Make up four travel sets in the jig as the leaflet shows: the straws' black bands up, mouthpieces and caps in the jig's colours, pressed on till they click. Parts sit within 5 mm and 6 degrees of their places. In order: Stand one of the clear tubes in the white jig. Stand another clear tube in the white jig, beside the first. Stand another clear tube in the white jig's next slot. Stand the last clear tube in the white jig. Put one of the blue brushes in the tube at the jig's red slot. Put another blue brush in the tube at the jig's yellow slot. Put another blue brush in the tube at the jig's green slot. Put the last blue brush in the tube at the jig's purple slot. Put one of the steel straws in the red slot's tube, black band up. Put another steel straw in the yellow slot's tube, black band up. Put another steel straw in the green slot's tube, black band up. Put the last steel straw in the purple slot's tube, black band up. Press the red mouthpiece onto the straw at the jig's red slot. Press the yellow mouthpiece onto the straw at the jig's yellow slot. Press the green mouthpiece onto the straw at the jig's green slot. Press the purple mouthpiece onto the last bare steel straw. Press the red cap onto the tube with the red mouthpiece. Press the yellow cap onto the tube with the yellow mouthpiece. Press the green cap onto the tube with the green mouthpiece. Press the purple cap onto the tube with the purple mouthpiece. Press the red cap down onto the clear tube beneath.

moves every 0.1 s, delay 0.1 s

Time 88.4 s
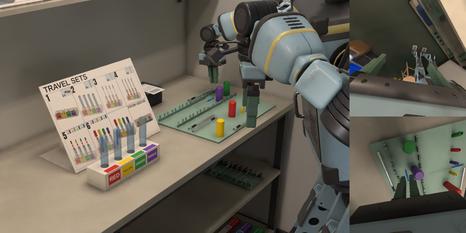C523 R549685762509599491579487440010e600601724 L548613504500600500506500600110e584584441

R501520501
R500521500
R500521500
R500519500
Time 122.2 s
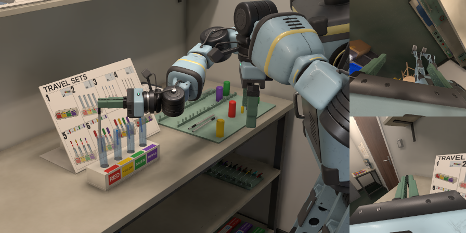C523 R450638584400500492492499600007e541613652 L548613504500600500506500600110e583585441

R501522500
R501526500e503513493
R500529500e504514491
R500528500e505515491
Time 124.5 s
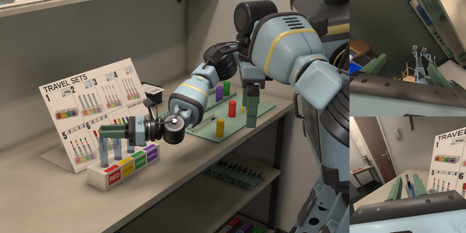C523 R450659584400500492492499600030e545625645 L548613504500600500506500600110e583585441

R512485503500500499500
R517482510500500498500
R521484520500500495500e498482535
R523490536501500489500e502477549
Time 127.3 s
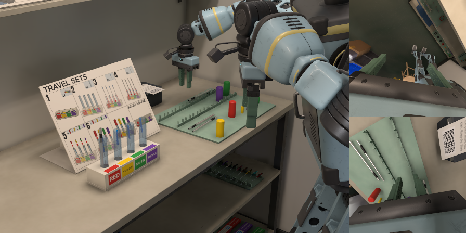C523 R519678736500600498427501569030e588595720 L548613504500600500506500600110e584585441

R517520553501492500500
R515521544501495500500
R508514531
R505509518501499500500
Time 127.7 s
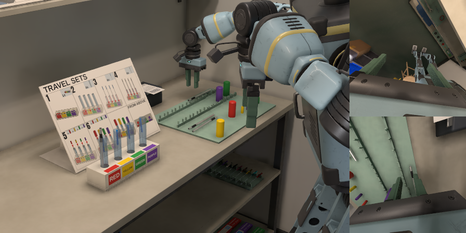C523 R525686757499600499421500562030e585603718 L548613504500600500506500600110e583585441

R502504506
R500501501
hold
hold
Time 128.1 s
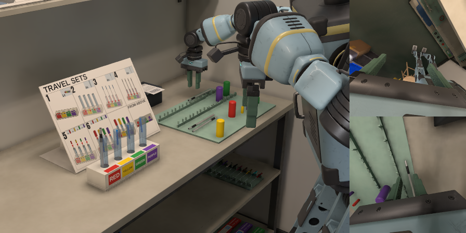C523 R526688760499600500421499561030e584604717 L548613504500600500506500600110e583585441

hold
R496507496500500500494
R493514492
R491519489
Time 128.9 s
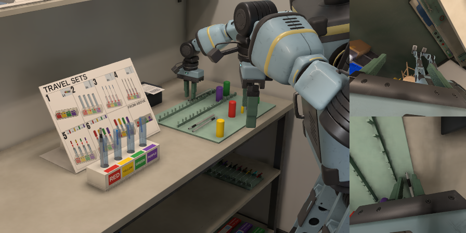C523 R522700755499600500421499561024e577613712 L548613504500600500506500600110e583585441

R500508500
R500504499
R500502500500499500500
hold
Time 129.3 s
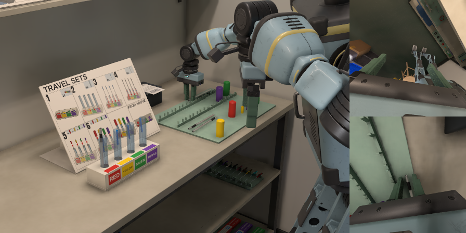C523 R522701755499600500420499561024e576615711 L548613504500600500506500600110e583585441

R500502500500500500483
hold
hold
hold
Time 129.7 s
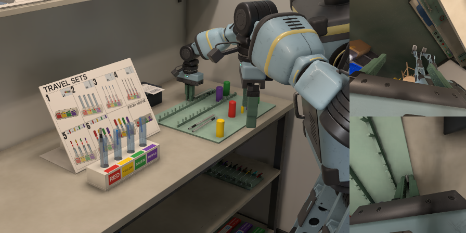C523 R521701756498600500421499561008e576615711 L548613504500600500506500600110e583585441

R502502499
hold
hold
R500494496
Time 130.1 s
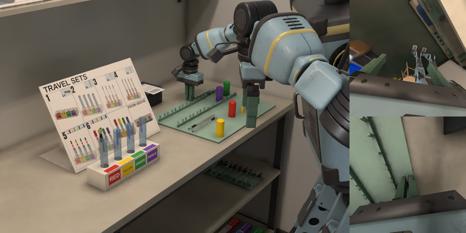C523 R521701756498600500420498561007e577615711 L548613504500600500506500600110e583585441

R498487491499501499500
R493482481499502501500e510474511
R490483469500503502500
R488482459500505503500
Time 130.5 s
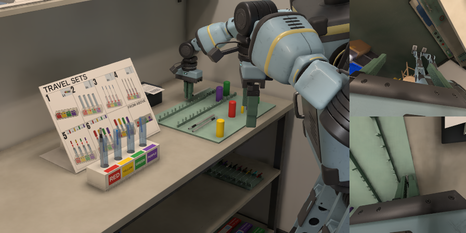C523 R519695747497600499422498563007e581605716 L548613504500600500506500600110e584585441

R485481451499506504500
R481478447499507506500
R480478444498508508500
R480478444498509509500
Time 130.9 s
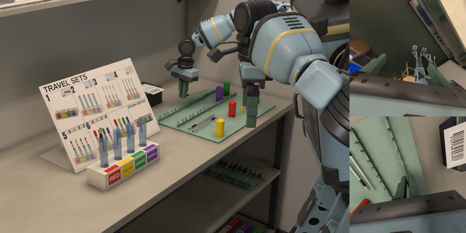C523 R511686724488599499430492571007e586597719 L548613504500600500506500600110e583585441

R480478445497510509500
R480478445497510509500
R480478445497510509500
R480478445496510510500
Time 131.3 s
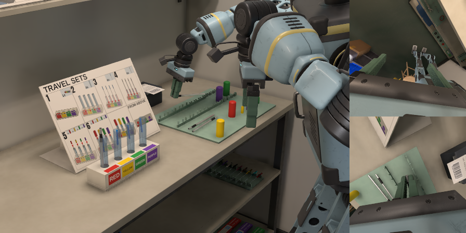C523 R503676699474596498443486581007e586593719 L548613504500600500506500600110e583585441

R479477445495511511500e487491493
R480477446495511510500e483490490
R480476446495510510500e481492489
R480477446494510511500e479494487
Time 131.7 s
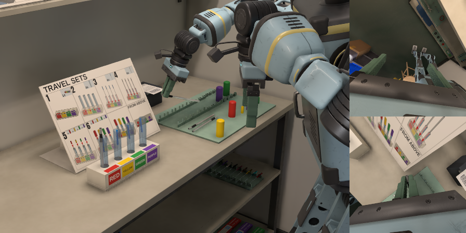C523 R494665675458591496459485590007e578589715 L548613504500600500506500600110e584584441

R480477446494510511500e477495484
R479474446493510510500e475495481
R481476445493509509500e473496478
R481476446494508509500e472497475
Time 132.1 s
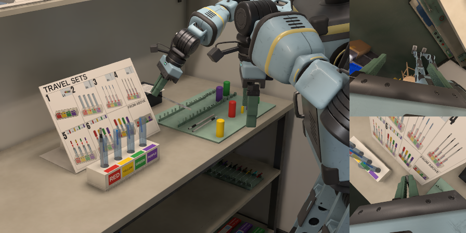C523 R485655651444583495474488596007e567587706 L548613504500600500506500600110e583585441

R480473446494508509500e472496472
R480474447494507508500e472496468
R481474447494506508500e473495466
R481473447494506507500e474494463
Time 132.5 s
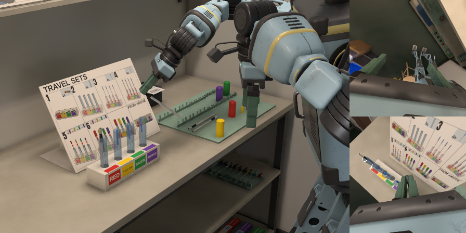C523 R477642627434575494486495599007e555585692 L548613504500600500506500600110e584584441

R482476450495505505500e477495462
R484477458496503504500e482494466
R489483470498502502500
R494491484499501500500
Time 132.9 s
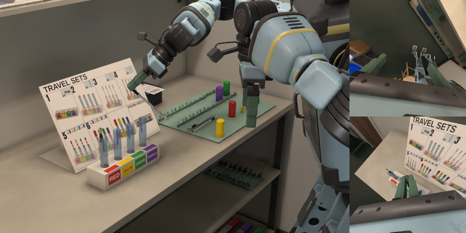C523 R470633608430571494492500600007e546583677 L548613504500600500506500600110e583585441

R497494494
hold
hold
hold
hold
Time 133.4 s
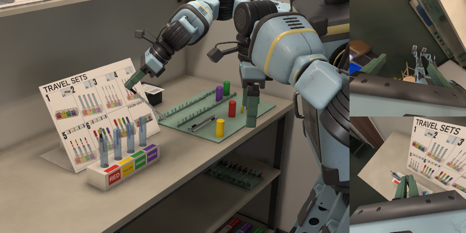C523 R469632607430571494492501600007e546582676 L548613504500600500506500600110e583585441

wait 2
R498495498500500504500
R495489496499500508500
R494483494499500513500
R492479494499500519500
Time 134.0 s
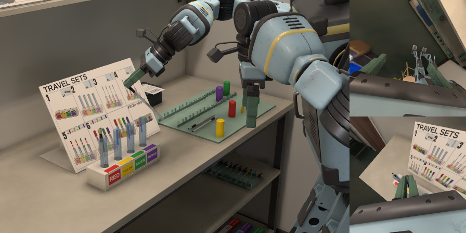C523 R468629606424564493492501600007e546582676 L548613504500600500506500600110e583585441

R491475493498500525500e499505500
R489473491498501529500e498510497
R489476486498500529500e495516490
R490483483498500527500e493520486
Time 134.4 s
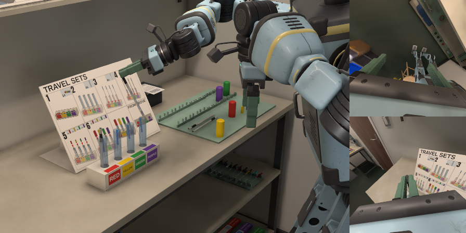C523 R464618602405531493492500600007e545587675 L548613504500600500506500600110e584584441

R492495485498500522500e493522485
R494504489499500516500e494521487
R497509494499500510500e497517491
R500515498e499513495
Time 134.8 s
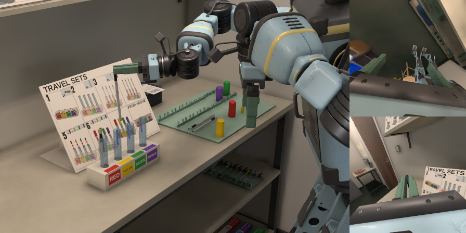C523 R461616596400502492492500600007e542595669 L548613504500600500506500600110e583585441

R501513500500500502500
R500515500
R499516500
R498517500
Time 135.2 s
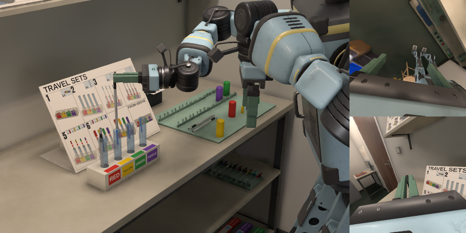C523 R461622596400499492492500600007e542600668 L548613504500600500506500600110e584584441

R498521501e499510496
R497525501e499512495
R498529501e500517494
R499532501e502519494
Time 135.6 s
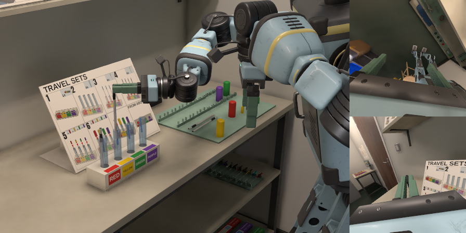C523 R459633596400499492492500600007e542606666 L548613504500600500506500600110e583585441

R500534500e502520493
R501534500e502520492
R501534500e503520492
R500529500e503517492
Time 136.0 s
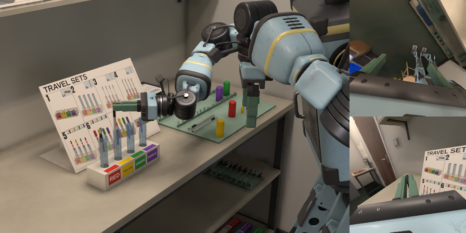C523 R459648597400499492492500600007e543615662 L548613504500600500506500600110e584585441

R501523500
R501517500
R500512500
R500510500
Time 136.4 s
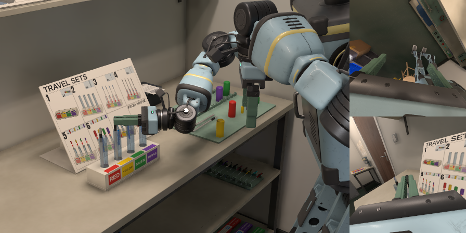C523 R459657596400499492492500600007e544620660 L548613504500600500506500600110e584585441

R500506500
hold
hold
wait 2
R500500500500500500523
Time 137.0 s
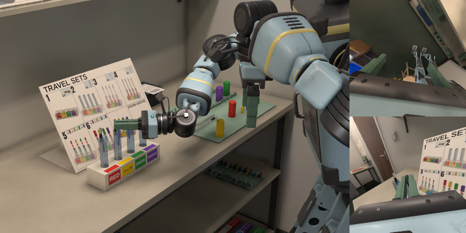C523 R459659596400499492492500600007e545621660 L548613504500600500506500600110e584585441

hold
hold
hold
hold
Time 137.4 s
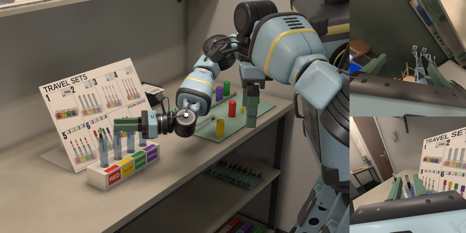C523 R459659597400499492492500600030e545621660 L548613504500600500506500600110e584585441

hold
hold
hold
R506493501
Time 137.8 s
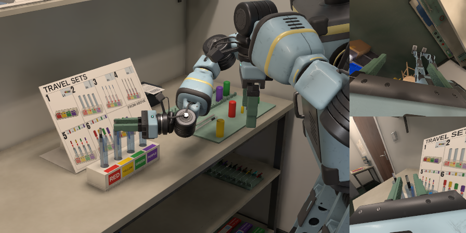C523 R459659597400499492492500600030e545621660 L548613504500600500506500600110e584585441

R512485501500500499500
R518480502500500498500e499484515
R524480505500500495500e500480520
R535483514501500488500e503476531
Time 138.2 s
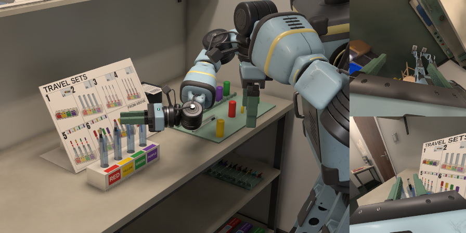C523 R467651598400504492492500600030e545615667 L548613504500600500506500600110e584584441

R544489523502500481500e508472541
R547497532503500475500e514470545
R545504538505499471500e519469545
R541511540508497470500e521468542
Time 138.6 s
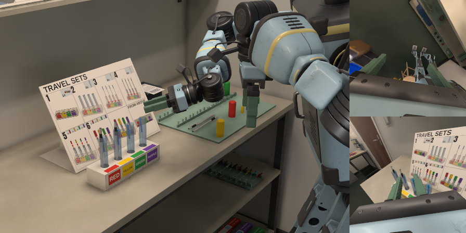C523 R487650611408539492491498600030e550602686 L548613504500600500506500600110e584585441

R537516541510496469500e523467537
R533518542511494469500e524468532
R531518542511491470500e524471527
R530522543511489470500e523476523
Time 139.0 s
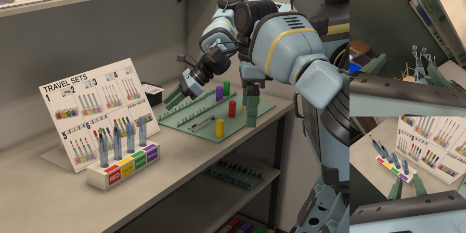C523 R503657629435576494478489597030e561589700 L548613504500600500506500600110e583585441

R527520543511487471500
R525520544509486472500
R525523546508485472500
R523524548506483474500e516509514
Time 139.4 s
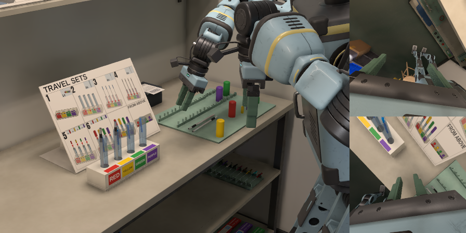C523 R514667648473596497454489588030e569583708 L548613504500600500506500600110e584585441

R521524550505482477500
R518526551503482484500
R515527551502483490500e521520516
R512528550501485495500
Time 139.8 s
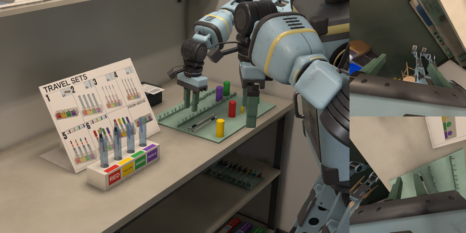C523 R522678670498600499430500572030e577591714 L548613504500600500506500600110e584585441

R509527547500488499500
R505521535500492500500
R503515522501495500500
R501508510
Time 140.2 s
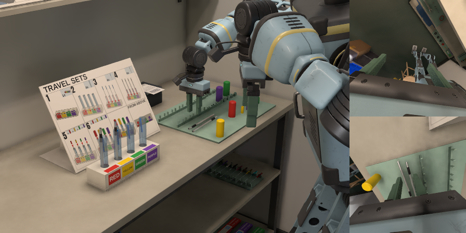C523 R524688686500600499421501561030e584596718 L548613504500600500506500600110e583585441

hold
hold
hold
hold
R497506495500500500484
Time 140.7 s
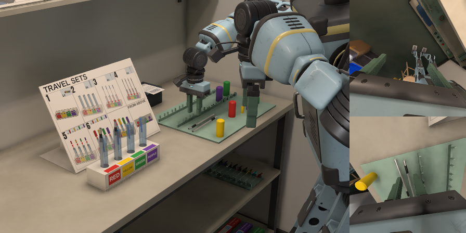C523 R525688687500600499421500561030e584596718 L548613504500600500506500600110e583585441

R494513490
R492519488500499500500
R491521488
R495520492
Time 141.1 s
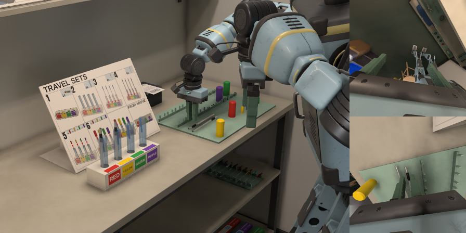C523 R521696682500600499420500561014e578599714 L548613504500600500506500600110e583585441

R498517497e491505493
R500513499
R500508500
R500504500
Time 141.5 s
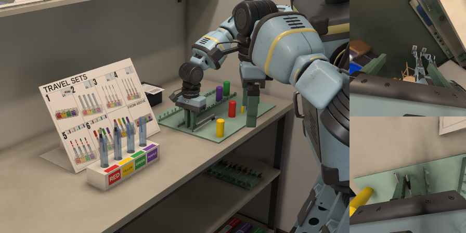C523 R521702682500600499421500561014e575601712 L548613504500600500506500600110e584584441

R500501500
R500501500500500500493
hold
hold
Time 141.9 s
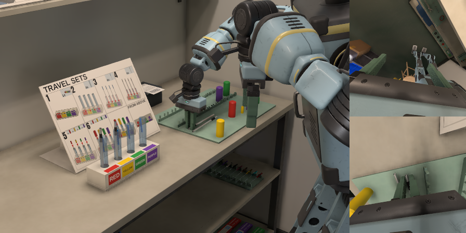C523 R521702682499600499421500561008e575601712 L548613504500600500506500600110e584584441

hold
hold
R500501499500500500497
hold
hold
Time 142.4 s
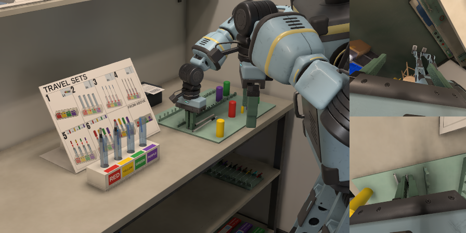C523 R521702682499600499421500561007e575601712 L548613504500600500506500600110e584584441

R499493497500500501500
R497484493501500503500
R489477484504500509500
R483475474506500515500
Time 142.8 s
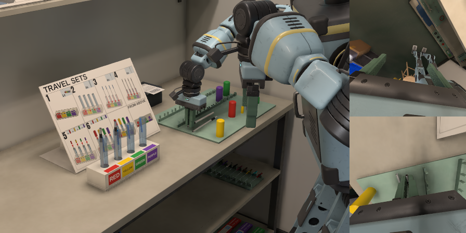C523 R519696678492600502421493561007e576599713 L548613504500600500506500600110e584584441

R478474468508502521500
R474472465509505526500
R473470465507509528500
R474470466504514529500e479505483
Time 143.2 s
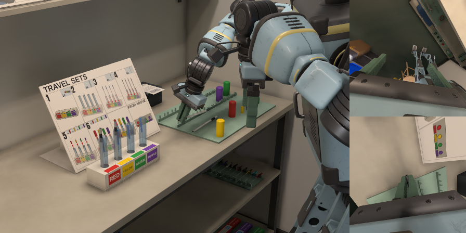C523 R508683663458590516435458563007e570598709 L548613504500600500506500600110e584584441

R473468465498517528500e476507479
R473466463493519525500e475508476
R473465462488522518500e475505473
R473464460483523513500e476502472
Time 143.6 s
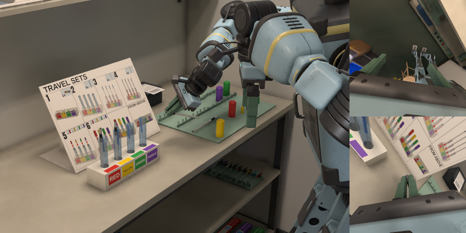C523 R497668647435572525474448581007e560600699 L548613504500600500506500600110e583585441

R474463460480523510500e477499471
R475463461479523509500e479498471
R474460463480522509500e480496470
R475460464481520508500e481494468
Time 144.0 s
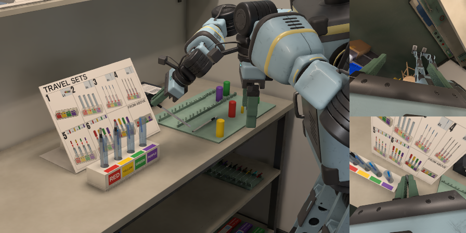C523 R485651629434570526511476596007e550599686 L548613504500600500506500600110e583585441

R477460466483518506500
R479460469486515505500
R485470477491510504500
R490480485495505503500
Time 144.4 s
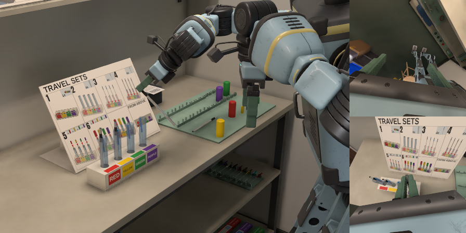C523 R477635616434571526534498594007e544596673 L548613504500600500506500600110e583585441

R495490494498502502500
R499496499
R500499500500500500500
hold
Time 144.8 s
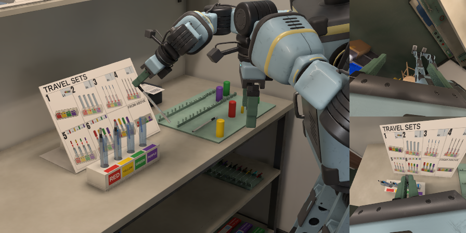C523 R475632614434570526536500593007e543595671 L548613504500600500506500600110e583585441

hold
hold
hold
R499495500501500503500
R497489500503500507500
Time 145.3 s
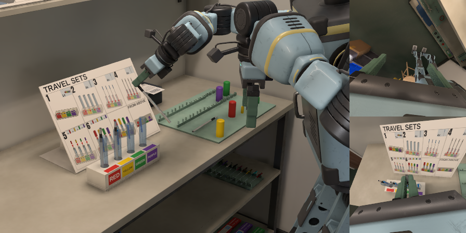C523 R475631614433569526536500593007e543595671 L548613504500600500506500600110e583585441

R496484501505500512500e500491499
R496482501507500518500e500491499
R495479500509500524500
R494479498511500527500
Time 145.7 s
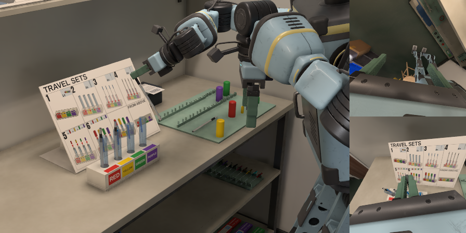C523 R473623615417546532536500593007e543592670 L548613504500600500506500600110e584585441

R494480493511500527500
R494483489510500525500e495500481
R495490489508500520500e495501481
R497497490506500514500e496504484
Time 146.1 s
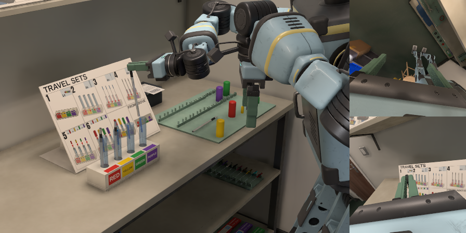C523 R471616611407508536536500593007e541592663 L548613504500600500506500600110e584585441

R498507494503500508500e497508489
R499511498501500504500
R500514500
R500514499
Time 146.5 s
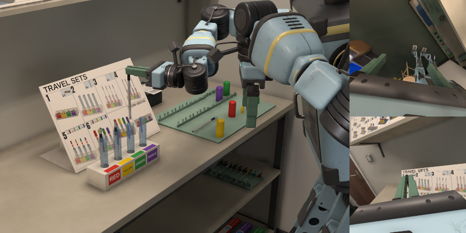C523 R470620609407499537537500593007e540596659 L548613504500600500506500600110e583585441

R499514498
R499514497
R498513497
R498512497
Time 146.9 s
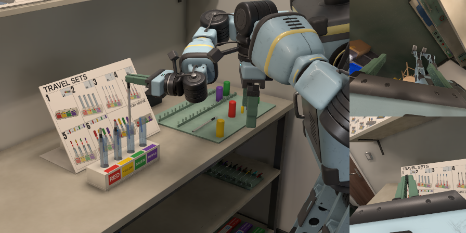C523 R469626608407499537537500593007e540600657 L548613504500600500506500600110e583585441

R498513498e500504495
R497512500
R497512502
R498514503
